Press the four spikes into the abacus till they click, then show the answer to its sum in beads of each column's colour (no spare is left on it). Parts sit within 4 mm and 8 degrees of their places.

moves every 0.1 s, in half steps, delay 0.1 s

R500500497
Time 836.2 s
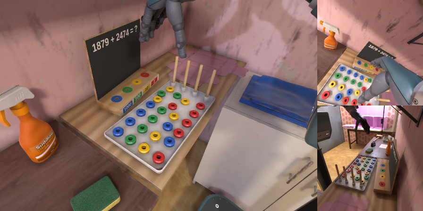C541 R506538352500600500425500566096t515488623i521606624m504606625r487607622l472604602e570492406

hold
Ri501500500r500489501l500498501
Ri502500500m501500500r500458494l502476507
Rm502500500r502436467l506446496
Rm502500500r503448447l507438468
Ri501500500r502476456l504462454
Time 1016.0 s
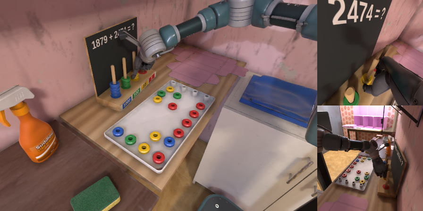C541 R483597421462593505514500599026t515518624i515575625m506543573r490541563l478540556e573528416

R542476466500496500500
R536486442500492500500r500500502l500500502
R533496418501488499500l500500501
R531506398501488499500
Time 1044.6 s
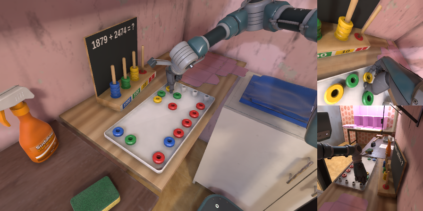C541 R521608412505600501487500599017t515524624i515568625m507544570r490540562l479540556e591533425

R481446503499504501500m500500497r500500497l500500498
R464442511499508501500
R448436518499512501500m500500497r500501497l500501498
R435430524500514500500
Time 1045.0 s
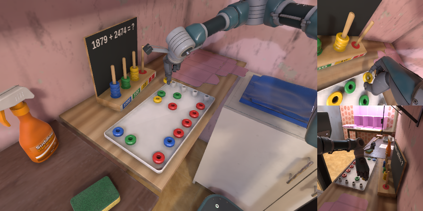C541 R516597414504600500491501600017t515524624i515568625m507544567r490540559l479540554e590528425

R431428523500514500500m500500497l500501498
R430428521500516500500
R430426518500516500500m500501498r500501499
R433428516500516500500
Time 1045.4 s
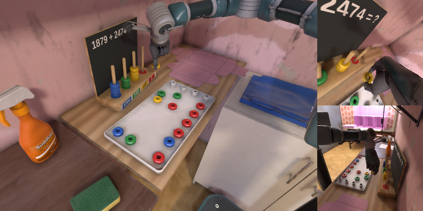C541 R502582419504600499502501600017t515524624i515568625m507544563r490541557l478541552e580522420

R436432513501516499500
R447442510501516499500r499501499
R460456507503512500500
R476474503503506500500
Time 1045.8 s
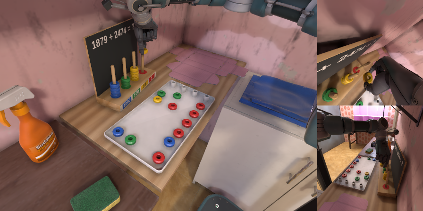C541 R489569422505600498513501599017t515524624i515568625m507545563r490542556l478541551e568516412

R492488500
hold
hold
hold
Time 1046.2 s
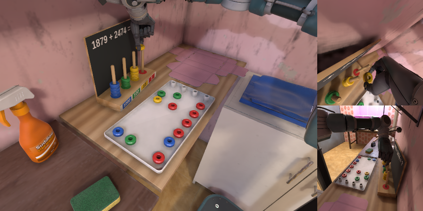C541 R487567423505600499514500599017t515524624i515568625m507545563r490542556l478542551e565515409

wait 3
R497500497
R493500495
R489500494
R489500494
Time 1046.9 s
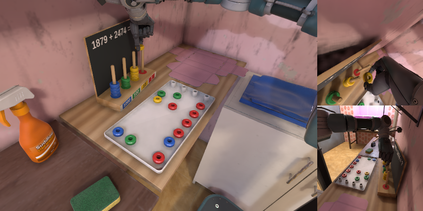C541 R486567423505600499514500599017t515524624i515568625m507545563r490542556l478542551e564515409

R490500495
R490500495
R489500494
R489500494
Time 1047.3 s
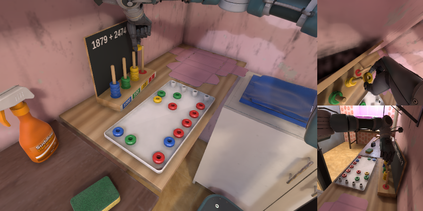C541 R484567422505600499514500599017t515524624i515568625m507545563r490542556l478542551e562515407

R490500495
R492502494
R490502493
R489500494
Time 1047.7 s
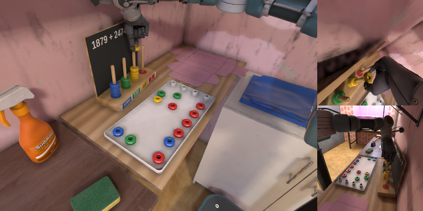C541 R482568422505600499514500599017t515524624i515568625m507545563r490542556l478542551e560516405

R492502497
R497506497
R502510496
R502508496
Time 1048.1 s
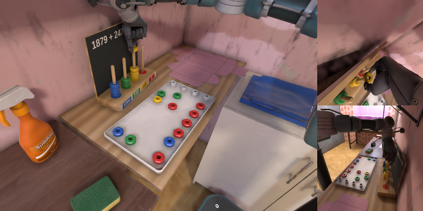C541 R480569421505600499514500599017t515524624i515568625m507545563r490542556l478542551e559516403

R500508497
R500508497
R502508496t499511498i502489498r500501499l500500499
hold
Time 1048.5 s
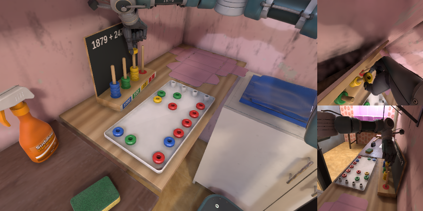C541 R481571421505600499514500599017t515524624i515568625m507545563r490542556l478542551e559517403

R500500497
hold
hold
R502508496501500504500t501510498i501491498
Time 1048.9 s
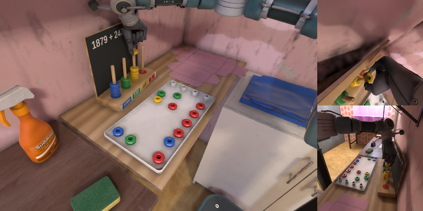C541 R480571421505600499514500599017t513524624i515568625m507545563r490543555l478542550e559518403

R503516497501502510500t501508498i501492498
R506520497502502520500t501507499i501493499r500500501l501500501
R507518499504500529500m500500501
R509518498504500531500t501506499i500494499m500500502r500500502
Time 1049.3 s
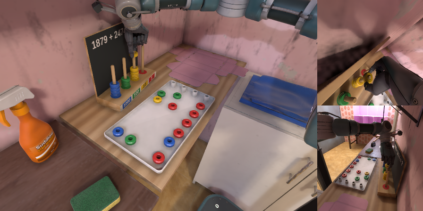C541 R481574421495600501515500599018t513524624i515569626m507545563r490543556l478542551e561519406

R509522498504500531500l500500501e538526536
R506526497504500531500m500500502r500499501l500499501
R506532497506500530500t501506499i501495499r500499501l501499502
R506530497505500526500t501505499m500499502r500499501
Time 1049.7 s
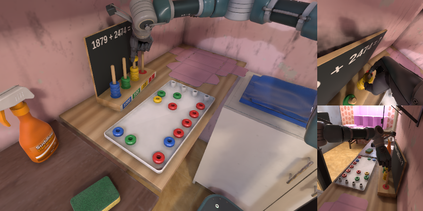C541 R481579422473596504515500599017t514524624i515569626m507545565r490542558l478541552e570523414

R504530496503500519500r500500501
R502528496501500510500
R500526494
R502518496
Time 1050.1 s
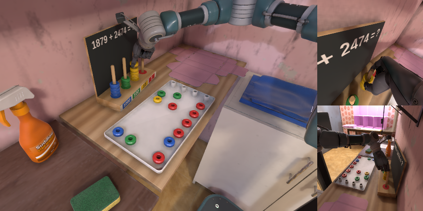C541 R481585421463593505515500599017t514524624i515569626m507544566r490542559l479541553e575527417

hold
hold
hold
hold
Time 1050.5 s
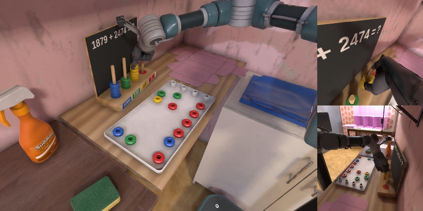C541 R482587421463593505515500599017t514524624i515569626m507544566r490542559l479541554e575529417

Rt500502500i500498500
Rt499500500i500499500
Rt500499500i500501500
Rt500498500i500502500
